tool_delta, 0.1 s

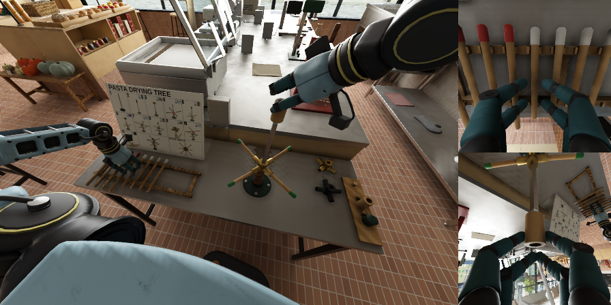R 116 192 313, -36 73 58, -87 -2 -50, 24, tips 18 -19 130, 19 21 131, -19 8 129, -19 -3 129. L -413 544 349, 0 100 0, 97 0 -24, 21, tips 19 19 131, 19 -18 131, -19 -19 131, -19 19 131. Base. Camera 1372, 0 78 63, 100 0 0

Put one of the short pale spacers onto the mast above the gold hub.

R521499521500500500485t500514495i500477491m500481490r500517490 L500500500t500500500i500499500m500500500 B500500500
